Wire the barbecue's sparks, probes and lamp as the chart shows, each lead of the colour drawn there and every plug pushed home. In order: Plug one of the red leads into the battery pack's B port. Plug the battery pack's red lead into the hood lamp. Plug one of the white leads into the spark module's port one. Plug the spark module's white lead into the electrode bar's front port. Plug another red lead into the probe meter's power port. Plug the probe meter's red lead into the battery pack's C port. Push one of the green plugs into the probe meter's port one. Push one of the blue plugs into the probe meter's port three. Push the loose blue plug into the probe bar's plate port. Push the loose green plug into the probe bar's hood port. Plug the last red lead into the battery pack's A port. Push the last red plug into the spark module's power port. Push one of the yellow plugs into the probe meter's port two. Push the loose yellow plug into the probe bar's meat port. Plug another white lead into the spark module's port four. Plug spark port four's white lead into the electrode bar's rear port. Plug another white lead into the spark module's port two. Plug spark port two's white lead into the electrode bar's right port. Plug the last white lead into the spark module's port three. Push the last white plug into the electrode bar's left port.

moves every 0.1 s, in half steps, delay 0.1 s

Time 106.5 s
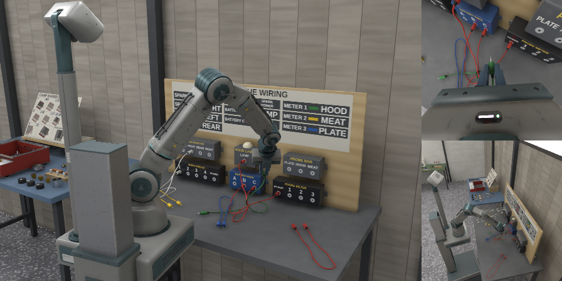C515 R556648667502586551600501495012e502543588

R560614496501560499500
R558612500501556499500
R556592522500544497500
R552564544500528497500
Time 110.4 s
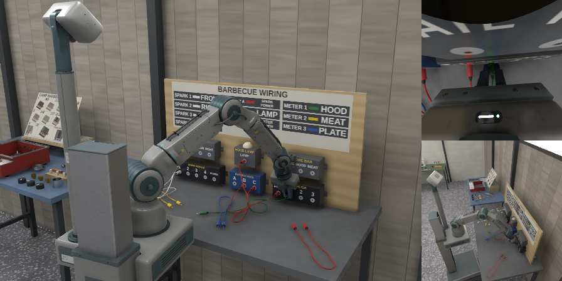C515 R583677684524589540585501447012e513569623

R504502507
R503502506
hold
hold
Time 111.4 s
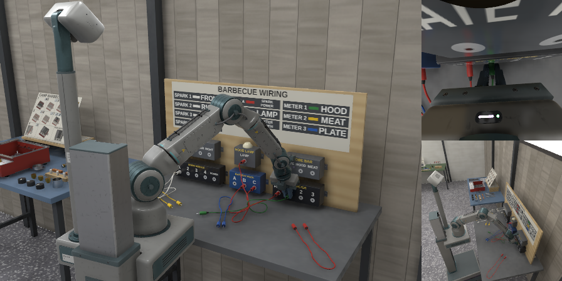C515 R583677684526588540585500447012e514568622

hold
hold
R500500500500500500520
hold
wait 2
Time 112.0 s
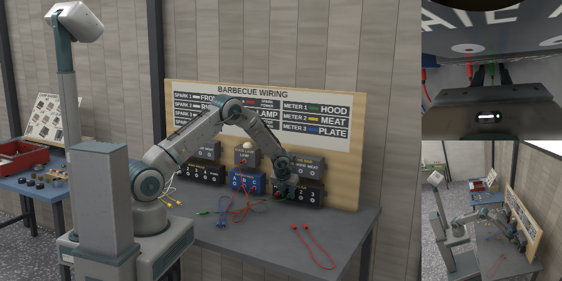C515 R583677684525588540584500446032e513568622

R499496499
R496482493501500499500
R488468487503506497500
R468462475501524499500
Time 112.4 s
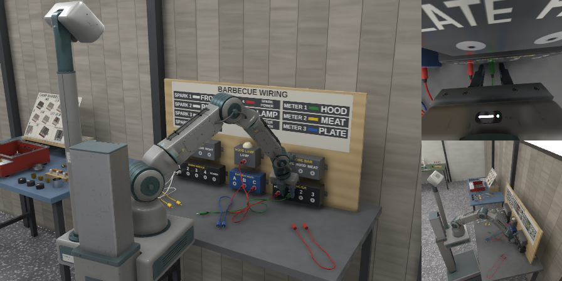C515 R582675683526588541584500446032e513567621

R449466469500542500500
R437478465500556500500
R436492467500564500500
R436500467499568501500
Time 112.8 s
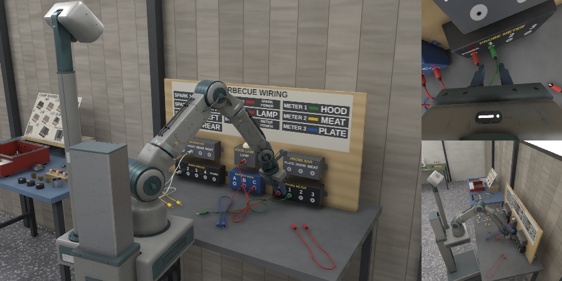C515 R572669677539587531562500422032e500555625

R437500468497568500500e368502602
R436498467499568499500e361518600
R439500464497570497500e355538600
R439498467497570497500e354560596
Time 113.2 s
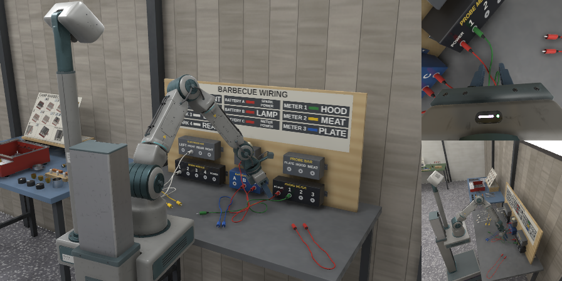C515 R558669670549587510518501402032e474554643

R437498468497570497500
R437496468497568497500
R437496468497568497500
R439496470497570497500
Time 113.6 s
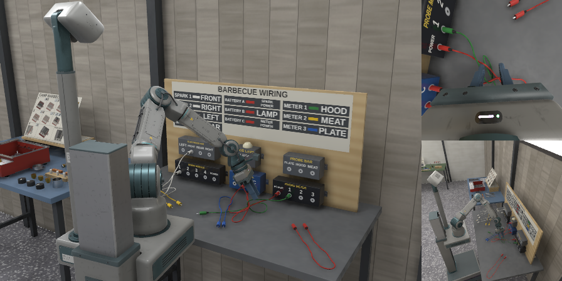C515 R545668664549586484469500405032e446567660

R436496470497570500500
R436496470497568500500
R436496470497568500500
R436498470496568498500
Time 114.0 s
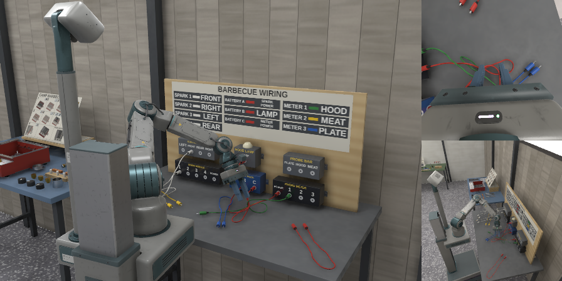C515 R531667657536586463427501432032e431581667

R436498470497568500500
R436498470497568500500e493534510
R436498470496568501500
R440508468496562501500
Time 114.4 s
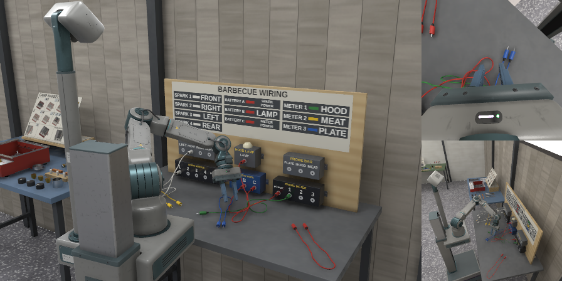C515 R517666651514585449403501475032e427589669

R449518469499554501500
R467526473499536501500
R482528481499518501500
R491524487500506500500
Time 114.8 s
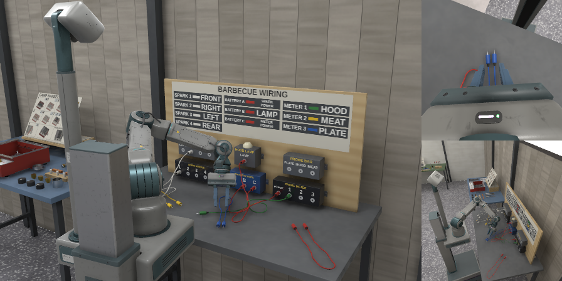C515 R508671645496584446400500508032e428592670

R496516493500502500500
R499510496
R500506497
hold
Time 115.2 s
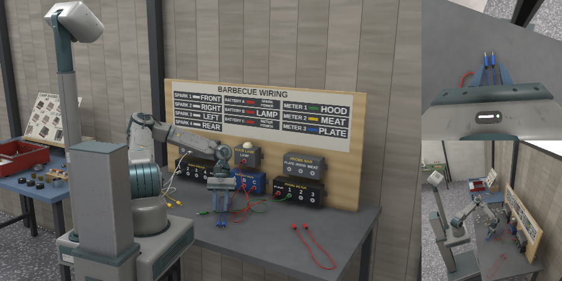C515 R507674643495584446400500509032e428594671

hold
hold
R500514503507500499483
R498528504517502498500e497498500
R496540501519502496500e500500500
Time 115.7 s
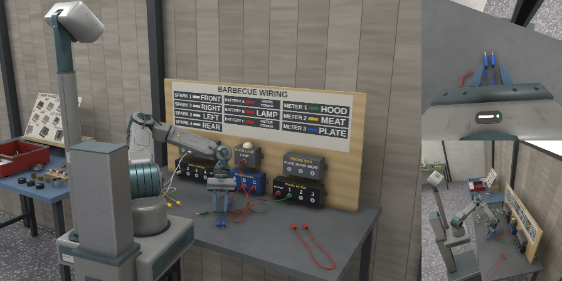C515 R507675643495585448400500509032e428594671

R496544498516500496500
R497538497510500499500
R499526496
R499516496
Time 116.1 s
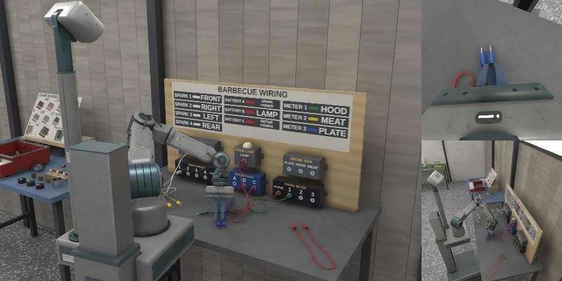C515 R507684643496590458401501510015e429595671

R499512496
R502512496
hold
hold
R500512497501500501485
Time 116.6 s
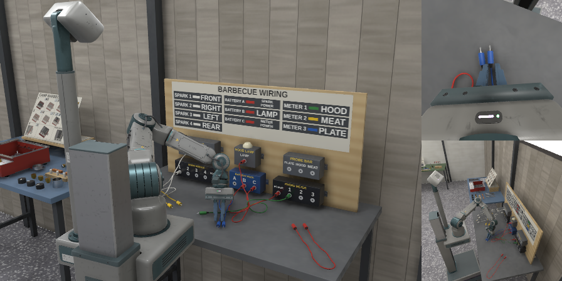C515 R506684643497590458401501510015e429595671

hold
hold
hold
hold
